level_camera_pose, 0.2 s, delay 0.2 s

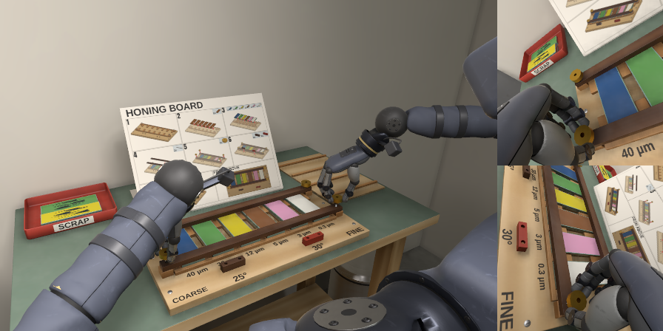R 227 441 783, 0 100 0, -100 0 9, 20, tips 15 28 124, 21 63 125, 4 63 125, -12 57 122, -27 59 109. L -158 442 565, 0 100 0, 64 0 -77, 20, tips 14 -28 124, 22 -63 126, 4 -63 126, -13 -57 122, -28 -58 110. Base. Camera 496, 0 41 91, 100 -1 0
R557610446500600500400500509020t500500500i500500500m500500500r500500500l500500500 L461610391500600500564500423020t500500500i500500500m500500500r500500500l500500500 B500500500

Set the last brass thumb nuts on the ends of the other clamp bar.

R557612446500600500400500509005t501513496i499492497m500495498 L460612391500600500564500423005t502486496i499510497m500504499
